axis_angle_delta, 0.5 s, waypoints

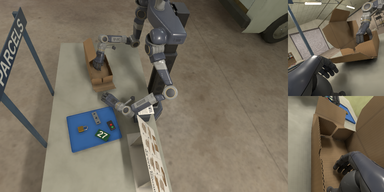R 419 -38 24, -1 0 -100, 41 91 -1, 44, tips 15 17 124, 21 76 125, 4 76 125, -13 77 122, -27 79 109. L 375 304 37, 24 -56 -79, -66 51 -56, 48, tips 15 -16 124, 21 -79 125, 4 -79 125, -12 -79 122, -28 -81 109. Base. Camera 407 1045 1117, -22 -55 -80, -97 18 15

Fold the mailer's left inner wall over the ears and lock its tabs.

right position: 0.0 0.0 -1.4; rotation: 0.60 -0.53 -0.60 0.3; gripper: 4.4; thumb: 0.0 0.0 0.0; index: 0.0 0.0 0.0; middle: 0.0 0.1 0.0; ring: 0.0 0.0 0.0; little: 0.0 0.1 0.0
left position: 0.0 0.0 0.0; gripper: 4.8; thumb: 0.0 0.0 0.0; index: 0.0 0.0 0.0; middle: 0.0 0.0 -0.1; ring: 0.0 0.0 0.0; little: 0.0 0.0 0.0
base: 0.0 0.0 0.0
